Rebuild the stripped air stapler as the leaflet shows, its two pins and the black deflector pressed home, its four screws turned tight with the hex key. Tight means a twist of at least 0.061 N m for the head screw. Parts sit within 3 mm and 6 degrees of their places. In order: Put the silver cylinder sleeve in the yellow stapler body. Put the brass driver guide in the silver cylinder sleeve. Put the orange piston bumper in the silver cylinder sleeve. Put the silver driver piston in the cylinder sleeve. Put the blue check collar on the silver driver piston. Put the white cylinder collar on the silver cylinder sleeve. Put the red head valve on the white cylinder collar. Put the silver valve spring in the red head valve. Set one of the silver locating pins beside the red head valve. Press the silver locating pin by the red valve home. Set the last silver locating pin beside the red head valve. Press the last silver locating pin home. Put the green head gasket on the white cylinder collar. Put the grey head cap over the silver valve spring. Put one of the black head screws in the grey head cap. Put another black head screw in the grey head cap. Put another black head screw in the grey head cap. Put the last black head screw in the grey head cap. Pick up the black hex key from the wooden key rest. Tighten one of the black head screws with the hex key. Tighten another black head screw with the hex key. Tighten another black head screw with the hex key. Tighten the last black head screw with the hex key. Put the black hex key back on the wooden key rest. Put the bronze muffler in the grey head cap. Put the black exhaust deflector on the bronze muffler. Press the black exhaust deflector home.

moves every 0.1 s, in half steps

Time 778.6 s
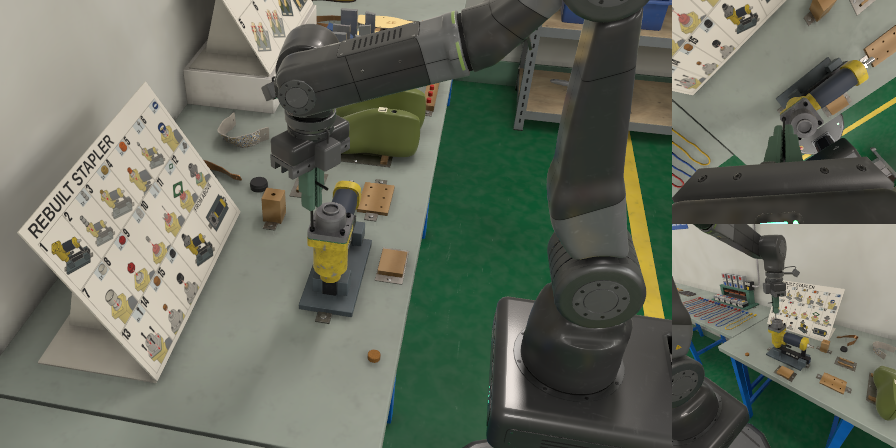C538 R492665471500600500578500562003e570564444

R502500500500608500500
R502500500498608500500
R502500500498608500500
R502500500500608500500
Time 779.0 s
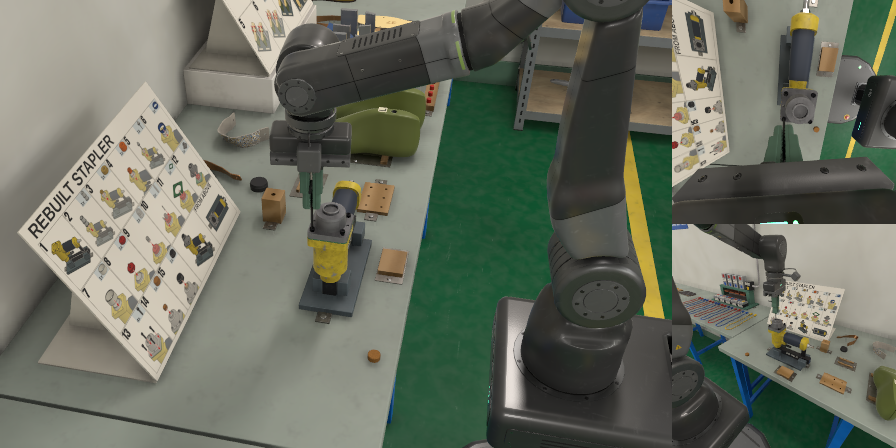C538 R492665471500600500599500484003e571564444

R502500500500608500500
R502500500500606500500
R502498500500598500500
R502492500500554500500
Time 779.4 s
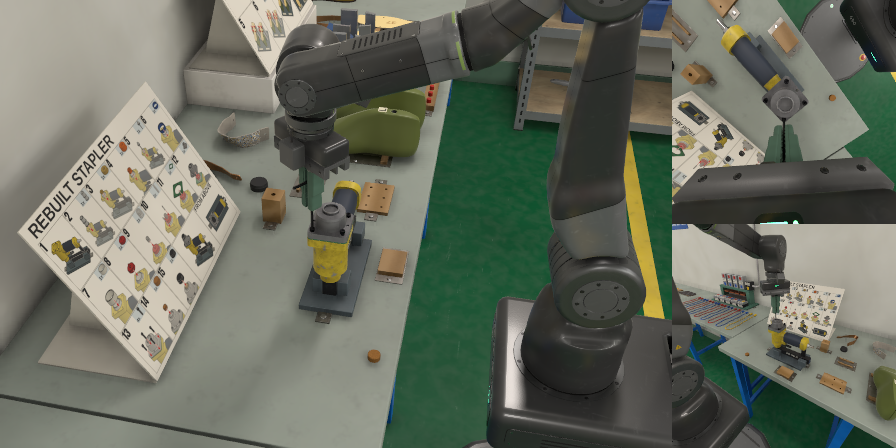C538 R492665471500600500563500422003e571564444

R502486500500500500500
R502490500500448500500
R500496500500412500500
R500500500500398500500
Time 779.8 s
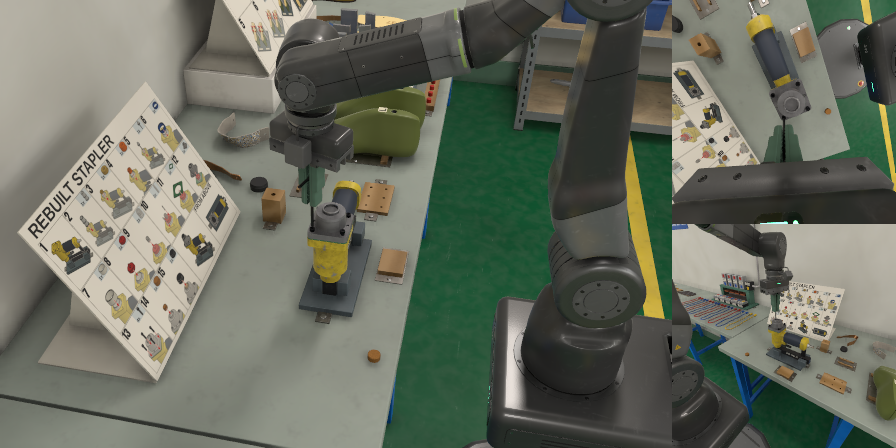C538 R492663471500600500591500458003e571564444

R500500500500394500500
R502500500500394500500
R502498500500394500500
R502498502500394500500
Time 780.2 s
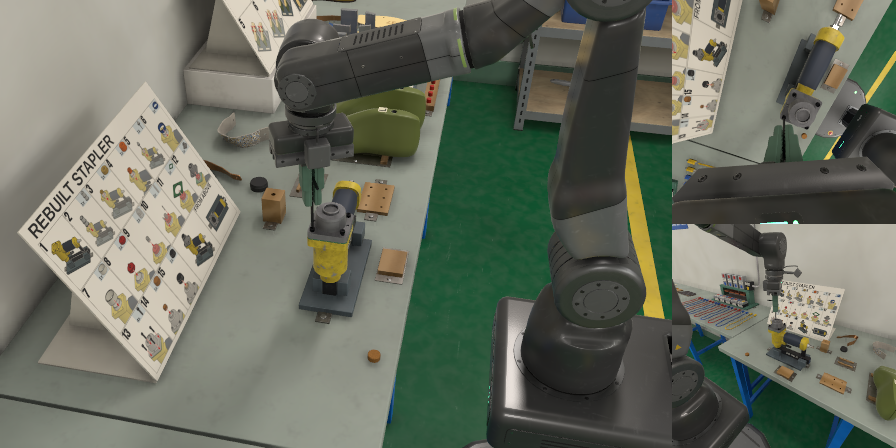C538 R492663471500600500596500527003e571564444

R500500502500394500500
R500500500500394500500
R502498498500394500500
R502498500500394500500
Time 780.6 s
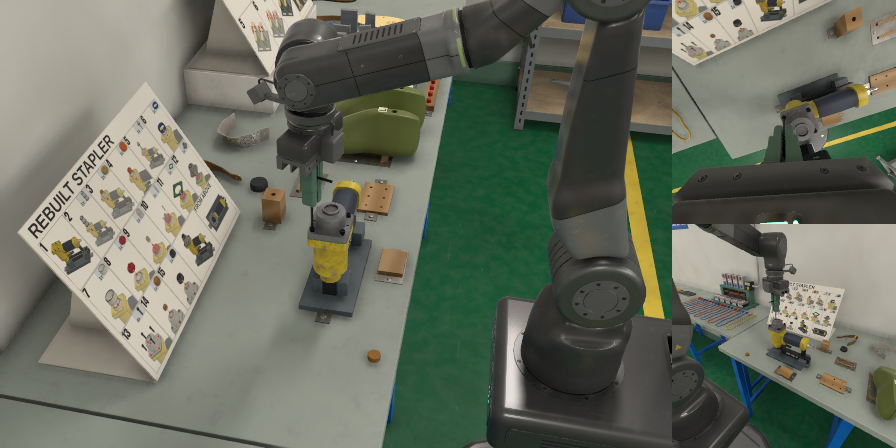C538 R492663471500600500537500593003e571564444

R502500500500394500500
R500500500500394500500
R500500500500394502500
R502500500500394502500
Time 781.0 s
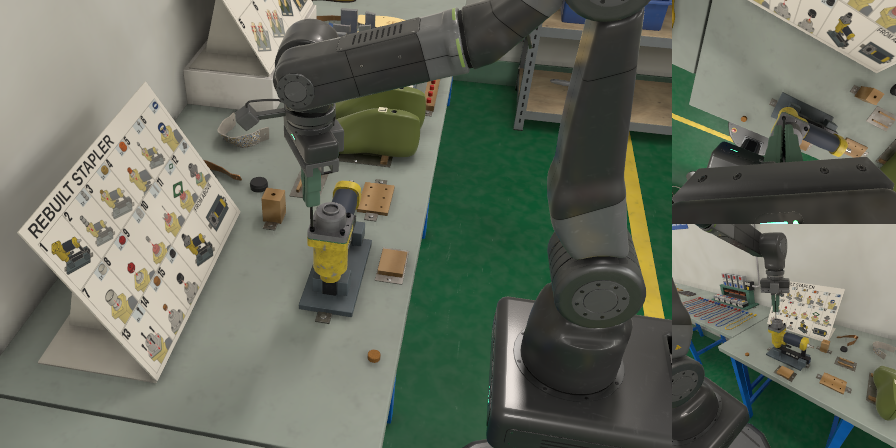C538 R492663471500600500468500595003e571564444

R502498500502394500500
R502498500502394500500
R502500500500394500500
R502500500500394500500
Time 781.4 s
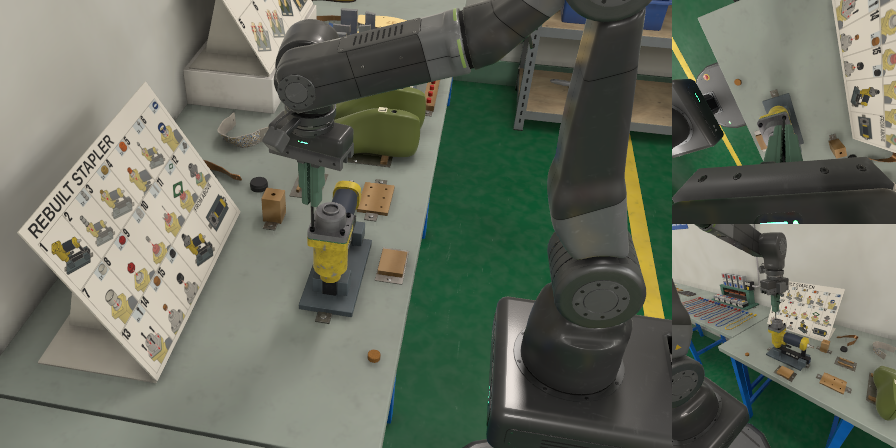C538 R492663471500600500409500542003e571564444

R500500500500394500500
R500500500500394500500
R502498500500394500500
R502498500500394500500
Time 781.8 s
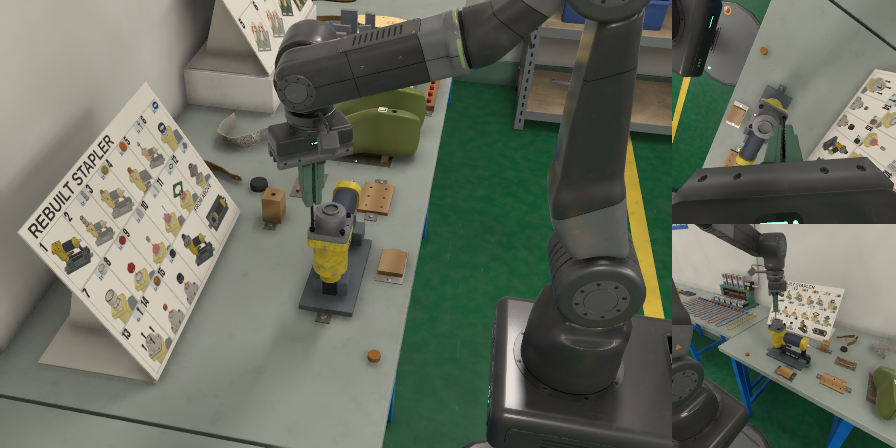C538 R492663471500600500412500453003e571564444

R502500500500394500500
R500500500500394500500
R500500500500402500500
R502502500498438500500
